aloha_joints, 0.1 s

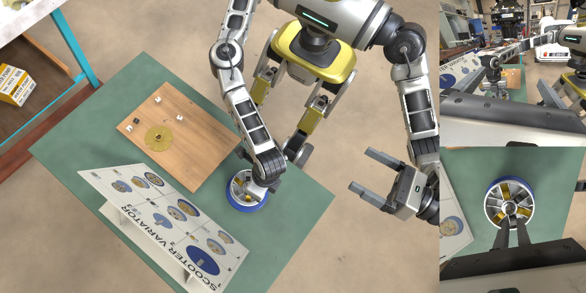R joints 82 -15 -89 43 -97 87 145, 499 106 70, 0 0 -100, -100 -4 0, 17. L joints 29 44 12 90 -49 101 -70, 403 283 307, 1 -100 -7, -96 1 -29, 110. Torso joints 411. Base. Camera 794 141 1002, -34 -20 -92, -56 83 3
[0.507, 0.771, 0.216, 1.572, -0.848, 1.762, -1.221, 1.00, 1.436, -0.253, -1.547, 0.758, -1.697, 1.516, 2.539, 0.15, 0.411, 0.000, 0.000, 0.000]

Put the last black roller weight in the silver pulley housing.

[0.508, 0.771, 0.215, 1.572, -0.848, 1.761, -1.221, 1.00, 1.483, -0.165, -1.565, 0.885, -1.692, 1.604, 2.569, 0.15, 0.411, 0.000, 0.000, 0.000]
